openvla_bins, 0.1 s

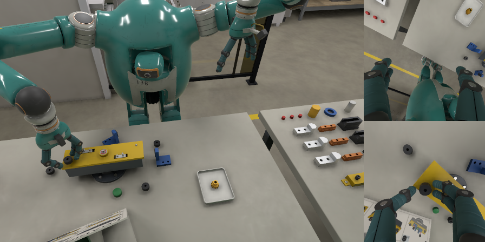R -358 119 715, -1 71 70, 60 -56 58, 33, tips 0 -26 146, 12 24 147, -12 24 147. L 181 -201 771, -2 72 70, -81 40 -43, 126, tips 0 75 145, 12 -74 147, -12 -74 147. Base. Camera 1548, 2 -71 -70

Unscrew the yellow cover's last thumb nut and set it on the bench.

128 128 128 127 157 157 66 128 128 128 128 128 128 128 128 128 128 128 128 128 128 128 255 128 128 128 128 128 128 128 128 128 128 128 128
